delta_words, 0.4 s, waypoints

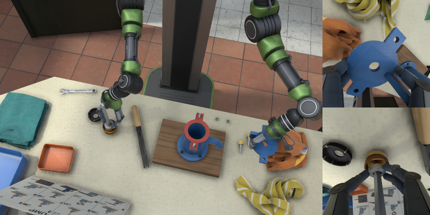R -212 1220 560, -17 88 -44, 92 -2 -38, 29, tips 0 -23 145, 12 22 146, -12 22 146. L 389 1116 425, -19 98 -9, -92 -20 -32, 66, tips 0 43 143, 12 -41 145, -12 -39 145. Camera 1277, 1 89 46, 100 -1 0

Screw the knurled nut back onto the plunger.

R down 2 near 1 tipaway 1 cw 51 tipleft 1 close 15t500509497i500492498m500493499 L up 1 near 1 close 15t500471494i500521498m500515498
